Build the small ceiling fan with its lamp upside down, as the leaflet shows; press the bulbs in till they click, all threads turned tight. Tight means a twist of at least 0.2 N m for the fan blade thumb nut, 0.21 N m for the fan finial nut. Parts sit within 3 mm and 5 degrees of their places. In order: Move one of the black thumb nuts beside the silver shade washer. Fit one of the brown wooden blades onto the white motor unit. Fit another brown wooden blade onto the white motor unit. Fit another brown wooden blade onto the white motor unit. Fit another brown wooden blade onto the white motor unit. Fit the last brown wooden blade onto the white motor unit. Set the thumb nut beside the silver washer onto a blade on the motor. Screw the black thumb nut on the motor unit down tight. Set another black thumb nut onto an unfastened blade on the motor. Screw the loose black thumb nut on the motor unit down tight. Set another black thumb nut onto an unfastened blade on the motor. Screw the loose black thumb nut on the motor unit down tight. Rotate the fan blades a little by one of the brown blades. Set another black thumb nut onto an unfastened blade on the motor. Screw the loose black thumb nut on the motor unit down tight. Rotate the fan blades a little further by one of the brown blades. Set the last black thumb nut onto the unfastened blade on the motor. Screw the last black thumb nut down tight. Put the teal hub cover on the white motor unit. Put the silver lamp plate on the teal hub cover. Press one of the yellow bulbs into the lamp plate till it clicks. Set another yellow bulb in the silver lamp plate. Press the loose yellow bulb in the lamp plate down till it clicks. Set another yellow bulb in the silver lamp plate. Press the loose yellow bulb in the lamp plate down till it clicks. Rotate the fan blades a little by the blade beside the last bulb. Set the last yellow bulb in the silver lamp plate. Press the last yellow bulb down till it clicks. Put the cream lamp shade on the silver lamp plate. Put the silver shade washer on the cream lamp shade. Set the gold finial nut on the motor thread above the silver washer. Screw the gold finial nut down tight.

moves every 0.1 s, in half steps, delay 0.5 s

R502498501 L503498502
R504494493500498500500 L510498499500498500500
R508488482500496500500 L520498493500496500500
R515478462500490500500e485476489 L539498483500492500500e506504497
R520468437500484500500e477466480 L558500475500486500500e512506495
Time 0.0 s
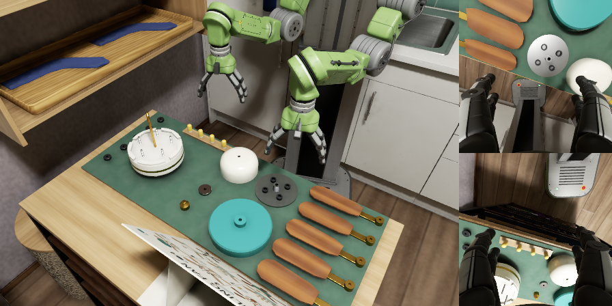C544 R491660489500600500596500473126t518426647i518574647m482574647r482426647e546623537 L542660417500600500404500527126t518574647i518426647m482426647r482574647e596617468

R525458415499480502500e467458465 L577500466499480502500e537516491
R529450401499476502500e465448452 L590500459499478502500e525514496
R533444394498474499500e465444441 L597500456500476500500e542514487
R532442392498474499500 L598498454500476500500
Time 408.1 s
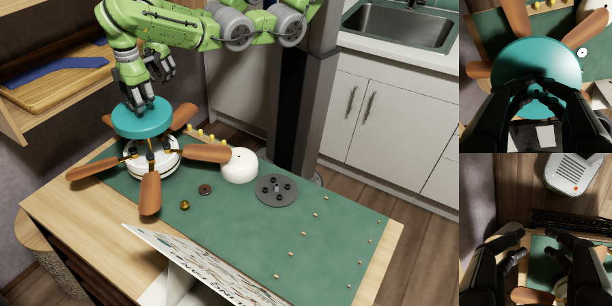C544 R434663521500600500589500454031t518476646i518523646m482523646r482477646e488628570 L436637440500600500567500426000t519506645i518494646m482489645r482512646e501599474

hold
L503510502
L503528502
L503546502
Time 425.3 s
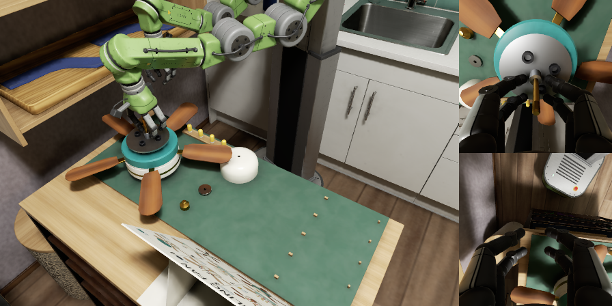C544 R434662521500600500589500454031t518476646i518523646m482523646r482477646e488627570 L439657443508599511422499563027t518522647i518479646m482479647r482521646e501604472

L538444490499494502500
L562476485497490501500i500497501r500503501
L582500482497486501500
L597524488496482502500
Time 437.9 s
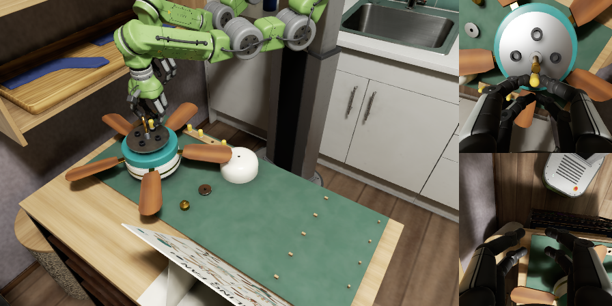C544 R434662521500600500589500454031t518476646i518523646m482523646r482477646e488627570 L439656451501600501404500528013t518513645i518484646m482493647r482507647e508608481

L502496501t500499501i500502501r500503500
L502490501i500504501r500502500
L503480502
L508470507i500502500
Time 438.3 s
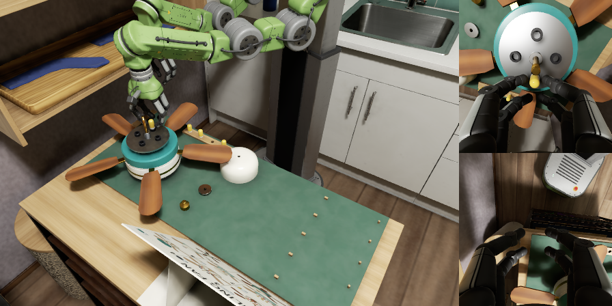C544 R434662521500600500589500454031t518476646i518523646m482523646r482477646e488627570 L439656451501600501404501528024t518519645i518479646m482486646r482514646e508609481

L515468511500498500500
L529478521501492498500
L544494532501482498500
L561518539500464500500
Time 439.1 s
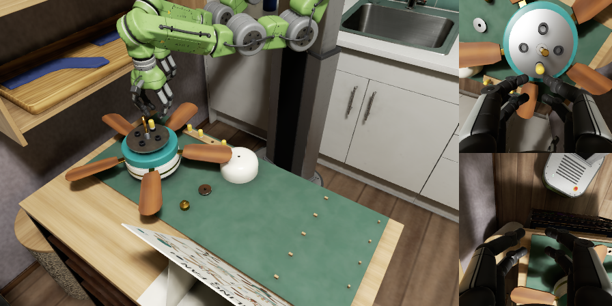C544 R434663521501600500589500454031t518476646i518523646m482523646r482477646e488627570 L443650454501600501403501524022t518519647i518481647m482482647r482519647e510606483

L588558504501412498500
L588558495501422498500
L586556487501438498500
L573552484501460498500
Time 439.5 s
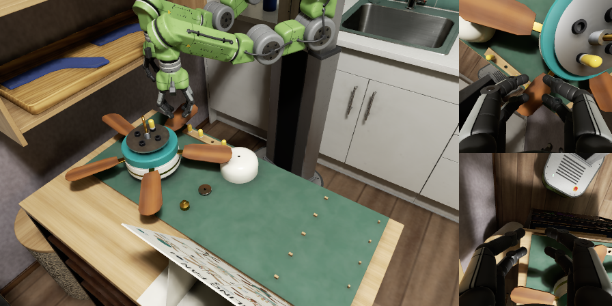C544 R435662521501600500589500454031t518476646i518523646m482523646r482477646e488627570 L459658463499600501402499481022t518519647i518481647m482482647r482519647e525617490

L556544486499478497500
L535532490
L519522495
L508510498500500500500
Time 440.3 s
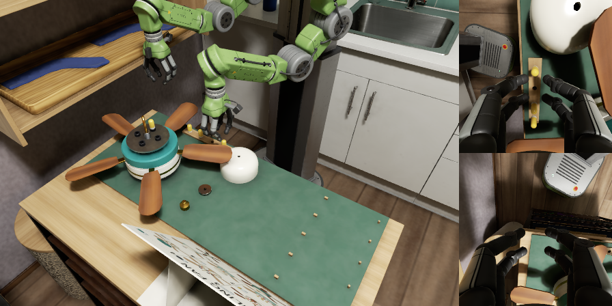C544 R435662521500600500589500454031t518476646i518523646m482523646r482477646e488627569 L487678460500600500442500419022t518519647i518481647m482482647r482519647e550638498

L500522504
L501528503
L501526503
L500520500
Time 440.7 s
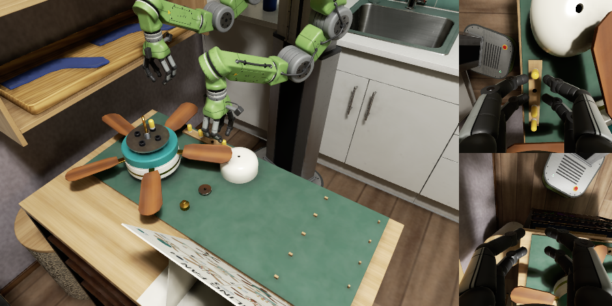C544 R434662521500600500589500454031t518476646i518523646m482523646r482477646e488627569 L488679460500600500442500419022t518519647i518481647m482482647r482519647e551639498

hold
L502502501
hold
Lt500495500i500505500m500505500r500495500
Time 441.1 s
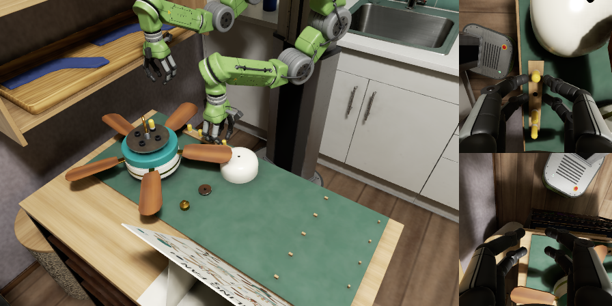C544 R434662521500600500589500454031t518476646i518523646m482523646r482477646e488627569 L488685460500600500442500419022t518519647i518481647m482482647r482519647e551642498

hold
Lt500495500i500505500m500505500r500495500
Lt500495500i500505500m500505500r500495500
Lt500501500i500501500m500505500r500495500
Lt500501500m500505500r500495500
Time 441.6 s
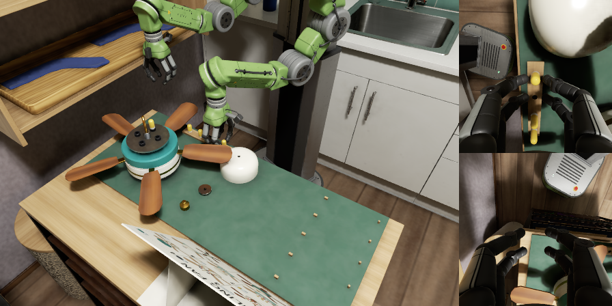C544 R435662521500600500589500454031t518476646i518523646m482523646r482477646e488627569 L487687460500600500442500419022t518519647i518481647m482482647r482519647e551643499

Lm500505500r500495500
Li500500499m500505500r500495500
Lm500505500r500495500
Lt500493497i500510496m500508496r500493496
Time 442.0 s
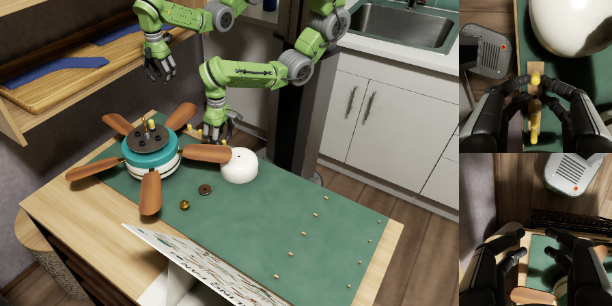C544 R434662521500600500589500454031t518476646i518523646m482523646r482477646e488627569 L487687460500600500442500419014t518514647i518485647m482486647r482514647e551643499

Lt500487494i500519492m500515491r500485491
Lt500483492i500524489m500521487r500479487
Lt500484493
Lr500480489
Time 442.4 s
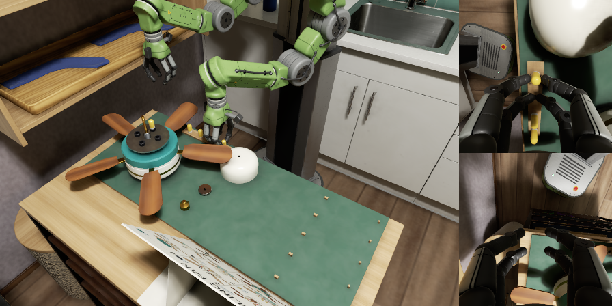C544 R435662521500600500589500454031t518476646i518523646m482523646r482477646e488627569 L487687460500600500442500419014t518515647i518485647m482493647r482508647e551643499

hold
hold
L502492501
L502484501
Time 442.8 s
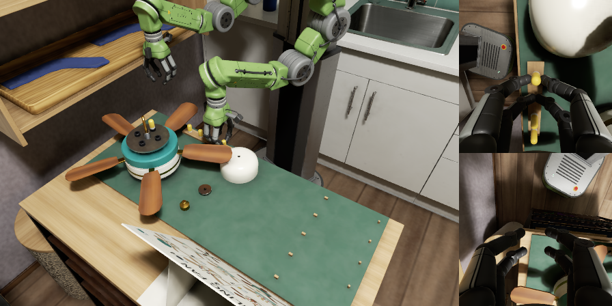C544 R434662521500600500589500454031t518476646i518523646m482523646r482477646e488627569 L487687460500600500442500419010t518513646i518487646m482495645r482506645e551643499

L501472503
L497458505
L487446515500498500500
L473440526
L459436539500496500500
L447436548500494500500
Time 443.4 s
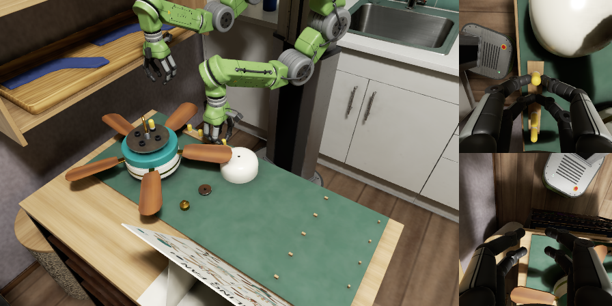C544 R434662521500600500589500454031t518476646i518523646m482523646r482477646e488627569 L487685460500600500442500419010t518513646i518487646m482495645r482506645e551642499

L438438552500492500500
L432440554500492500500
L431438548500492500500
L428438542502492501500
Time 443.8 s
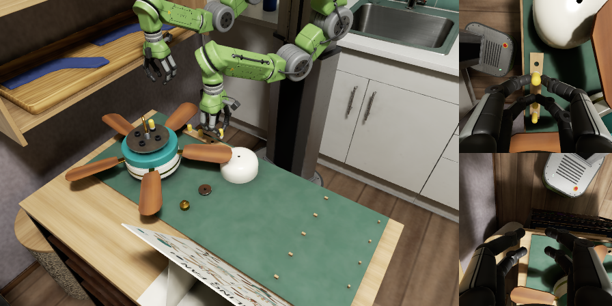C544 R435662521500600500589500454031t518476646i518523646m482523646r482477646e488627569 L484675463500600500442500418010t518513646i518487646m482495645r482506645e549637498

L423440530502490501500
L418446518501490503500
L416454498501488503500
L415462479499486502500
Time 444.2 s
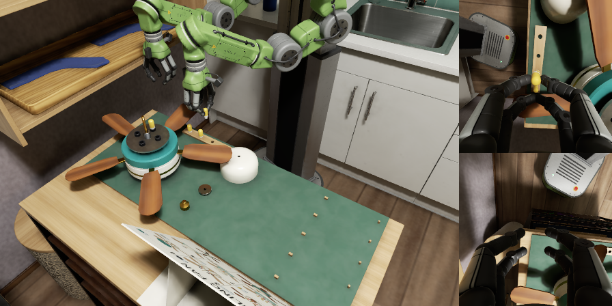C544 R434662521500600500589500454031t518476646i518523646m482523646r482477646e488627569 L471661474500600500447500415010t518513646i518487646m482495645r482506645e539627497

L421474457499486502500
L429488439501488503500
L441502422501488503500
L451512412501490503500
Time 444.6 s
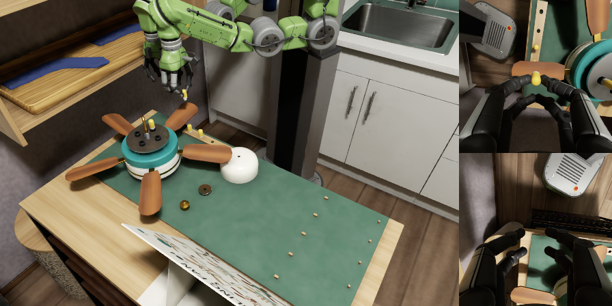C544 R434662521500600500589500454031t518476646i518523646m482523646r482477646e488627569 L454649480501600500453500412010t518513646i518487646m482495645r482506645e524614497

L460518405498490503500
L467522405498492503500
L476522417498494503500
L484520431498494503500
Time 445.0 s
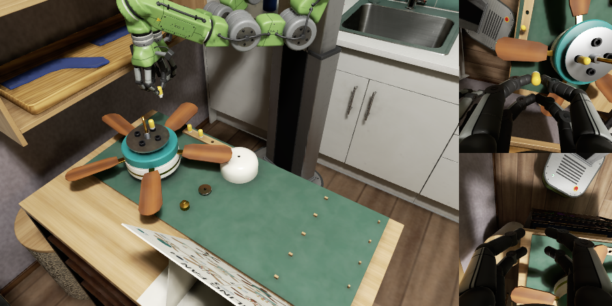C544 R434663521500600500589500454031t518476646i518523646m482523646r482477646e488627570 L438643475501600500461500408010t518513646i518487646m482495645r482506645e506607491

L492518454
L497514473499498502500
L502508488
Le508460498
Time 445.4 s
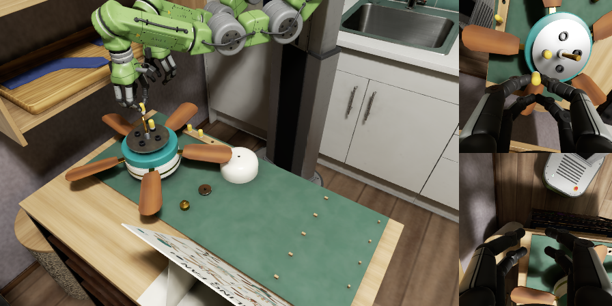C544 R434663521500600500589500454031t518476646i518523646m482523646r482477646e488627570 L426647454501600500468501405010t518513646i518487646m482495645r482506645e496604480

L504500500499500502500
hold
L504500500t500481491i500529485m500525485r500475485
L504504500499500502500t500469481i500544468m500540468r500460468
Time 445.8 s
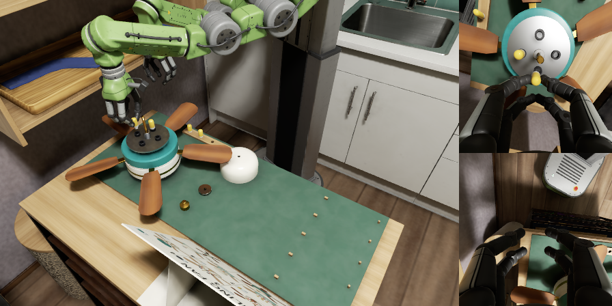C544 R434662521500600500589500454031t518476646i518523646m482523646r482477646e488627570 L423650443501600500471500404010t518513646i518487646m482495645r482506645e493600475

L506508501498500503500t500460471i500552453m500547452r500452453
L506512501m500547452r500452452
L504512500499500502500t500465476i500548461m500544460r500456461
L503510502t500470482i500543470m500538470r500461470
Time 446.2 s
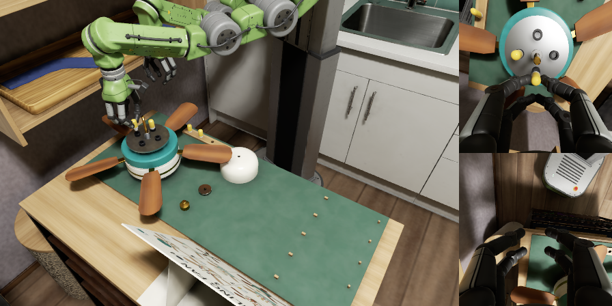C544 R434662521500600500589500454031t518476646i518523646m482523646r482477646e488627570 L423651443500600500471500404010t518513646i518487646m482495645r482506645e493601474

L503508502t500476487i500536478m500532478r500468478
Lt500477488i500535479m500530479r500469479
Lt500473485i500540474m500535474r500464474
Lt500469481i500544467m500540467r500460467
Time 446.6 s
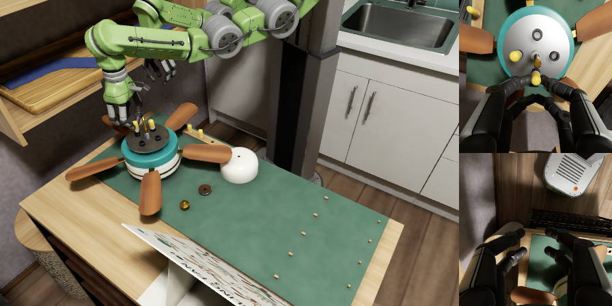C544 R434662521500600500589500454031t518476646i518523646m482523646r482477646e488627570 L423653443499600499471499404008t518512645i518488645m482496645r482505645e494603475

Lt500465477i500548461m500543461r500456461
Lt500464475i500549458m500545458r500455458
L504500500t500468480i500545466m500540466r500459466
L504492500t500474486i500538475m500534475r500466475
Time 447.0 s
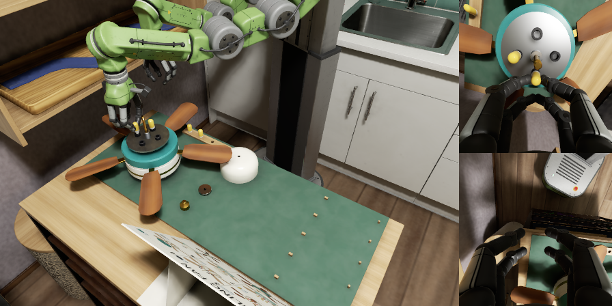C544 R435662521500600500589500454031t518476646i518523646m482523646r482477646e488627570 L423654443498600498471498404009t518512645i518488646m482496645r482505645e494604475

L503486502t500477488i500535479m500530479r500469479
L503482502t500483492i500528486m500524486r500476486
L503486502t500489496i500519492m500515492r500485492
Lt500493498i500513495m500509496r500491496
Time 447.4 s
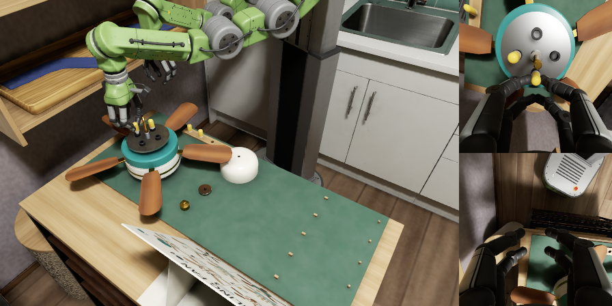C544 R434662521500600500589500454031t518476646i518523646m482523646r482477646e488627570 L423654443498600498471498404008t518512645i518488645m482496645r482505645e494604475

Li500512495
Lm500509496r500491496
Li500511496m500509496
L503502502497500501500r500491496
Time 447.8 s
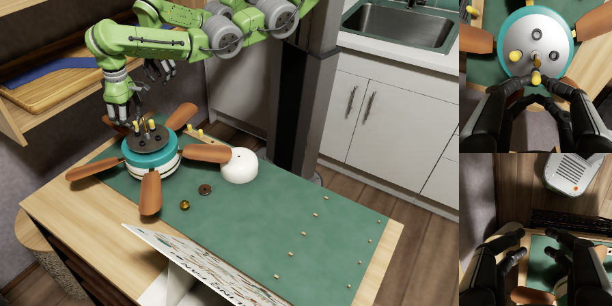C544 R434663521501600500589500454031t518476646i518523646m482523646r482477646e488627570 L423652443498600499471498404009t518513646i518488646m482496645r482505645e494603475

L503508502m500508496r500492496
L502510504497500501500t500492497i500511496
L503510502
L503510502
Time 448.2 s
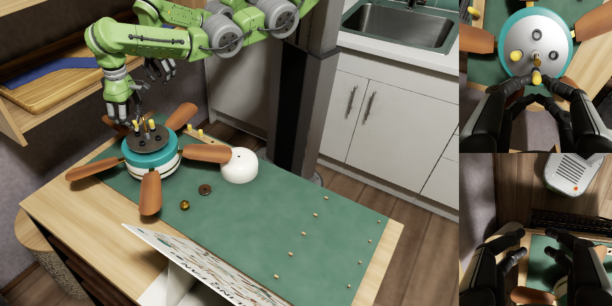C544 R434662521500600500589500454031t518476646i518523646m482523646r482477646e488627570 L423651443498600499471498404011t518515647i518488646m482495646r482506645e494603475

L504508500
L504504500
hold
L503498502
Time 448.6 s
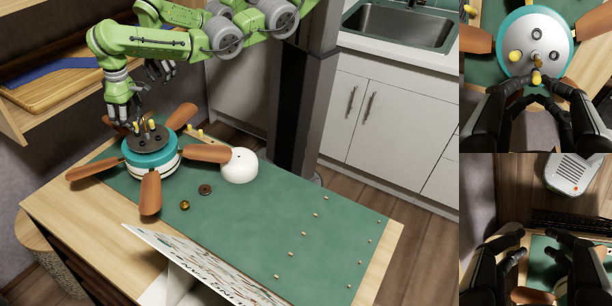C544 R434662521500600500589500454031t518476646i518523646m482523646r482477646e488627570 L423653443498600497471496404011t518514647i518487646m482495646r482506645e494604475

hold
hold
hold
hold
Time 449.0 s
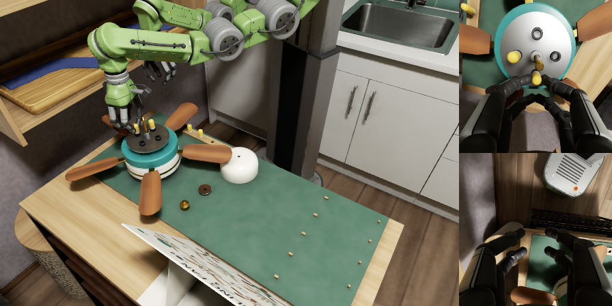C544 R434663521500600500589500454031t518476646i518523646m482523646r482477646e488627570 L423655443498600497471497404011t518514647i518487646m482495645r482506645e495606476

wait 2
L504500500t500487494i500518491m500515492r500485492
L504502500i500517492
Lt500496499i500506498m500505498r500495498
Lt500501500i500499500m500499500r500501500
Lt500502500i500498500m500498500r500502500
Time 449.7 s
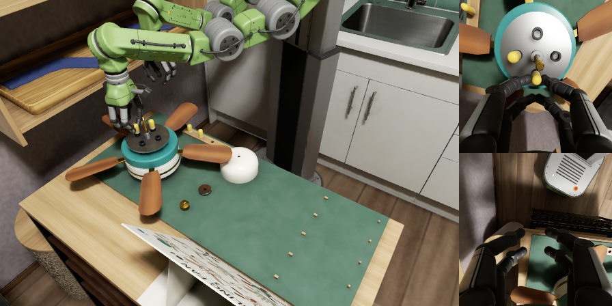C544 R434662521500600500589500454031t518476646i518523646m482523646r482477646e488627570 L423655443498600497471497404011t518514647i518487646m482495645r482506645e495606476

L503500502t500502500i500498500m500498500r500502500
Lt500503500i500498500m500498500r500502500
L503498502t500504500i500496500m500494500r500506500
Lt500503500m500491501r500508501
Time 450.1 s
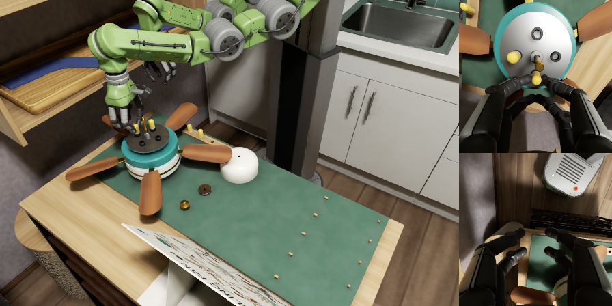C544 R434662521500600500589500454031t518476646i518523646m482523646r482477646e488627570 L423655443498600497471496404011t518515647i518487646m482494645r482506645e495606476

Lt500499500i500498500m500492501r500508501
Lt500498500m500494501
hold
L504498500
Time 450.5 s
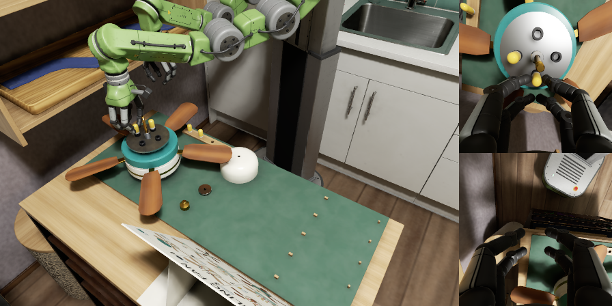C544 R434663521500600500589500454031t518476646i518523646m482523646r482477646e488627570 L424655443498600497471497404017t518518647i518484646m482492646r482509645e495606476

L507498500t500497500i500502500m500503500r500498500
Lt500494500i500504500m500505500r500496500
Li500504500m500505500r500496500
Lt500494500i500504500m500505500r500496500
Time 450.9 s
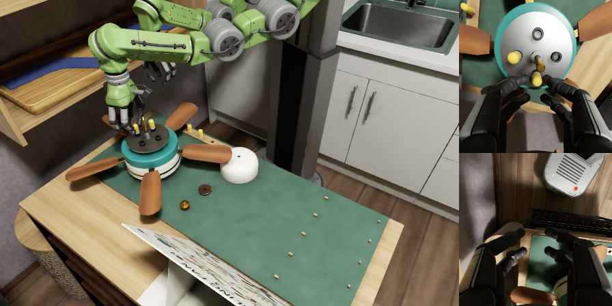C544 R434662521500600500589500454031t518476646i518523646m482523646r482477646e488627570 L424655443498600497471497404020t518518647i518482646m482483646r482517646e495606476

Lt500500499i500499500m500505500r500495500
Lt500500499m500505500
Lm500505500r500495500
Lm500505500r500495500
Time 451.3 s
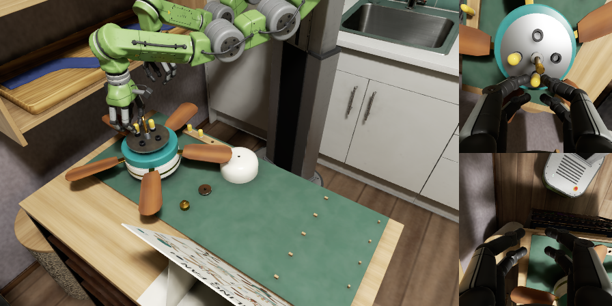C544 R434662521500600500589500454031t518476646i518523646m482523646r482477646e488627570 L424655443498600497471497404016t518515647i518483646m482485647r482516646e495607476

Lm500504500r500495500
Lt500492497i500511496m500511495r500490495
Lt500476487i500534481m500532477r500468478
Lt500464475i500548463m500546457r500455459
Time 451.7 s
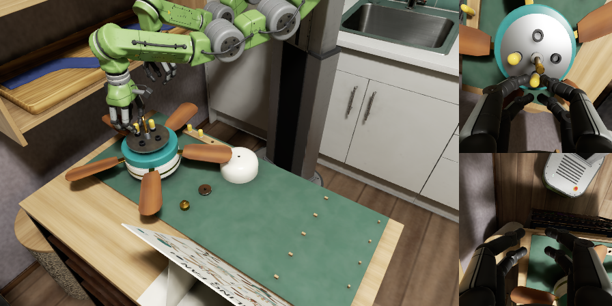C544 R434662521500600500589500454031t518476646i518523646m482523646r482477646e488627570 L424655443498600497471497404014t518514647i518483647m482490647r482511646e495606476

Li500547464r500455460
L503496502t500465476i500547464m500545458r500455460
L503494502t500465476i500548463m500546457r500455459
Lt500465475i500548461m500546455r500454457
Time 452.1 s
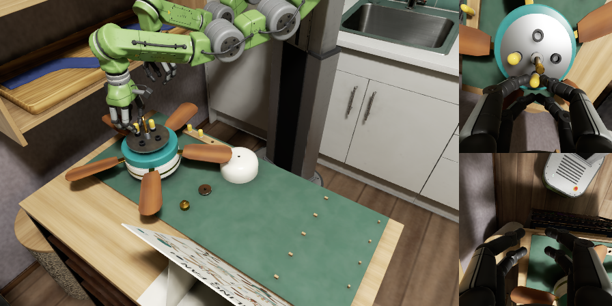C544 R434662521500600500589500454031t518476646i518523646m482523646r482477646e488627570 L424655443498600497471497404011t518512646i518485646m482495646r482506646e495607476

Lt500465474i500549460m500547454r500454456
Lt500464474i500550459m500547453r500453455
Lt500463473i500550458m500548452r500453454
Lt500463472i500551456m500548450r500452452
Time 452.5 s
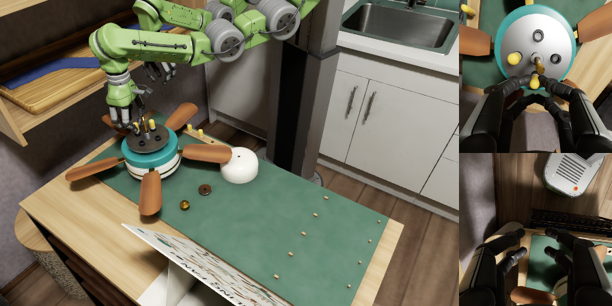C544 R434662521500600500589500454031t518476646i518523646m482523646r482477646e488627570 L424655443498600497471497404007t518510645i518487645m482496645r482505645e495607476

hold
L502500501
L502502501
L503504502
L503508502
L502512501
L503516502
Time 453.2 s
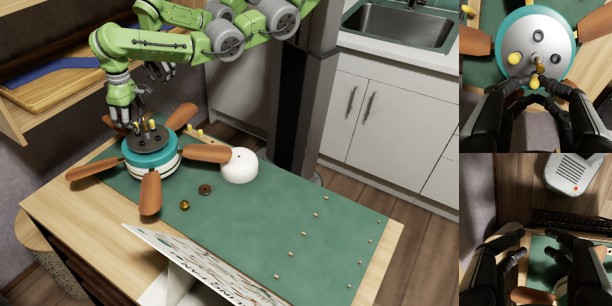C544 R434662521500600500589500454031t518476646i518523646m482523646r482477646e488627570 L424655443498600497471497404007t518510645i518487645m482496645r482505645e495606476

L505524503
L505530503
L503534502
L503534502501500498500
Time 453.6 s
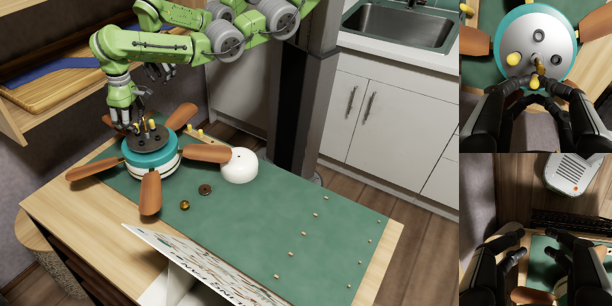C544 R434662521500600500589500454031t518476646i518523646m482523646r482477646e488627570 L424656443498600497471496404007t518509645i518487645m482496645r482505645e495607476

L505534503
Li500550459
hold
hold
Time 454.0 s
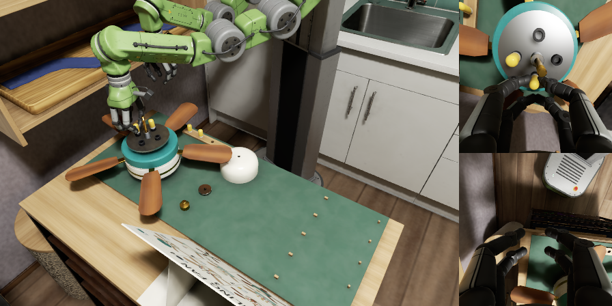C544 R435662522500600500589500454031t518476646i518523646m482523646r482477646e488627570 L424657443497600496471495404006t518509644i518486644m482496645r482505645e495607476

L505522503
L503512502
L504502500
L504490500
L504486500
L505484503
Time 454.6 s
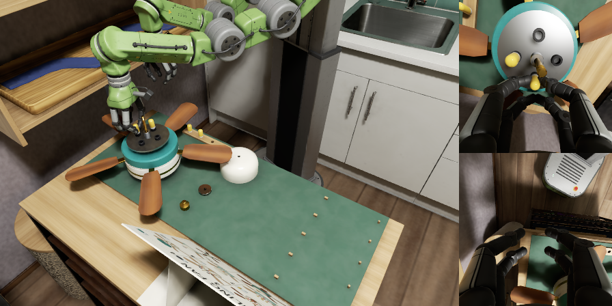C544 R435662522500600500589500454031t518476646i518523646m482523646r482477646e487627569 L424657443498600495471495404006t519510644i518487643m482496645r482505645e495607476

hold
L503492502
hold
hold
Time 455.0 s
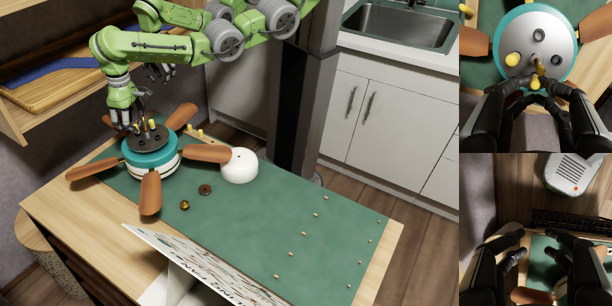C544 R434663521501600500589500454031t518476646i518523646m482523646r482477646e488627569 L424657443499600496471496404006t519510644i518487644m482496645r482505645e495607476

L502504501
L502508501t500470481i500542471m500541466r500460467
L503506502t500489495i500517493m500517491r500484492
Lt500501500i500500501m500500501r500500501
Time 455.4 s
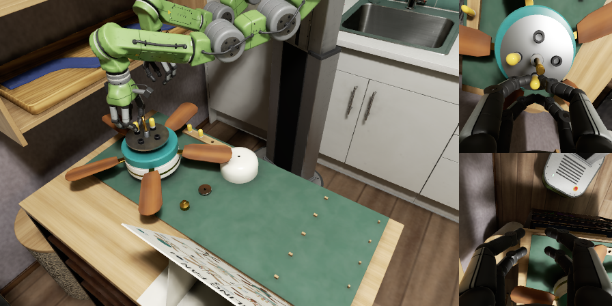C544 R435662521500600500589500454031t518476646i518523646m482523646r482477646e488627570 L424655443498600497471496404006t518510644i518487644m482496645r482505645e495607476

Li500499500m500499500r500501500
Lt500500499i500498500m500499499r500501499
Lt500500499i500498500m500499499r500501499
Lt500504499i500495500m500495499r500505499
